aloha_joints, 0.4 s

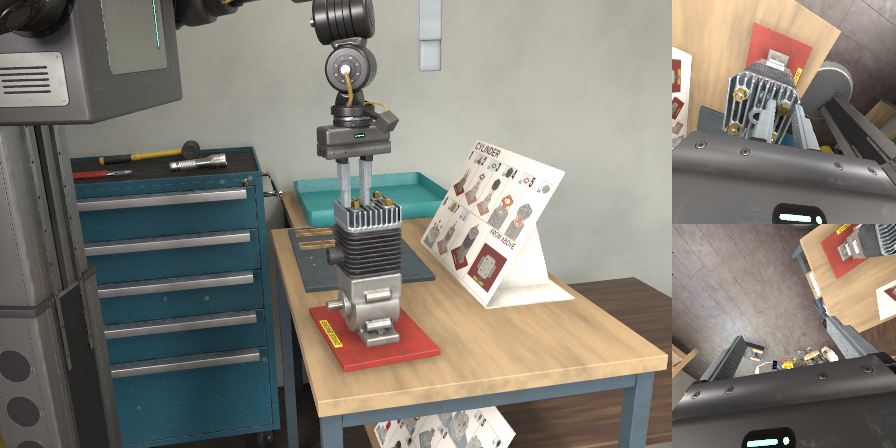R joints 128 25 -129 83 -74 36 141, 585 -294 497, 0 0 -100, 0 100 0, 110. L joints 98 -2 -113 94 -66 7 -55, 475 -1 267, 0 0 -100, -87 -49 0, 23. Torso joints 916. Base. Camera 567 -980 518, -12 95 -29, 99 12 -4
[1.713, -0.043, -1.979, 1.632, -1.147, 0.116, -0.958, 0.21, 2.231, 0.439, -2.252, 1.449, -1.289, 0.628, 2.464, 1.00, 0.916, 0.000, 0.000, 0.000]

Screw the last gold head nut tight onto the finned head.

[1.679, -0.031, -1.924, 1.621, -1.208, 0.087, -0.090, 0.21, 2.233, 0.439, -2.252, 1.448, -1.290, 0.629, 2.463, 1.00, 0.916, 0.000, 0.000, 0.000]
